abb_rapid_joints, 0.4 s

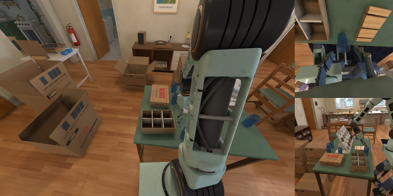R joints -8 19 -23 122 -7 65 -26, 292 -114 146, -45 -12 -88, 26 -97 0, 79. Torso joints 309. Base. Camera 1 133 667, 70 -2 -72, -3 -100 0
MoveAbsJ [-8.1,18.9,-22.7,121.6,-6.8,65.5,-25.9], vmax, fine, tool0;
g_MoveTo 79.2;
Set_torso [308.8];
Set_base [0.0,0.0,0.0];

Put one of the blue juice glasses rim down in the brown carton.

MoveAbsJ [-7.6,21.0,-22.4,122.5,-6.2,62.8,-26.1], vmax, fine, tool0;
g_MoveTo 76.2;
